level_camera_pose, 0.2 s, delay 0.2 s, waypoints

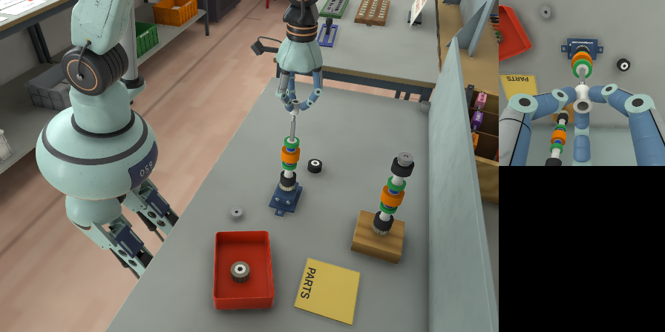R 106 447 741, 1 100 -1, 74 0 67, 17, tips 0 -16 146, 15 8 146, -15 9 146. Base. Camera 745, 1 65 76, 100 -1 0
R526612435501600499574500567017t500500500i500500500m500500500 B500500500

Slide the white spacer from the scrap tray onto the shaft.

R526613435500600500573500568003t500502499i497498498m503498498
